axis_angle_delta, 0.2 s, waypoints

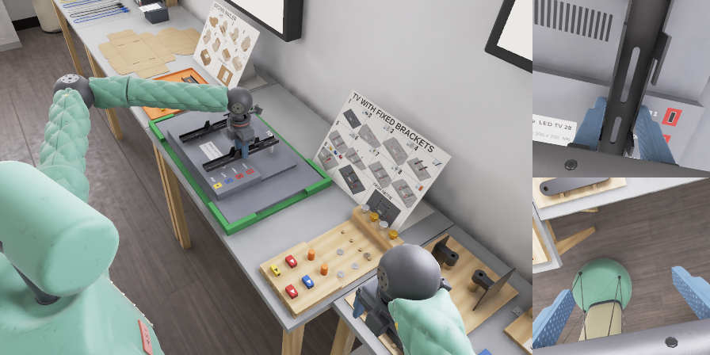R 519 -293 290, 0 0 -100, 0 -100 0, 110. L 682 508 88, 0 0 -100, 0 -100 0, 34. Camera 161 -462 1019, 39 61 -69, 84 -54 0

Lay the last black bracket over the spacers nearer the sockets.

right position: 0.0 0.0 0.0; rotation: 0.76 -0.64 0.06 0.1
left position: 0.1 0.0 -1.1; rotation: -0.10 0.96 0.26 0.2; gripper: 2.2
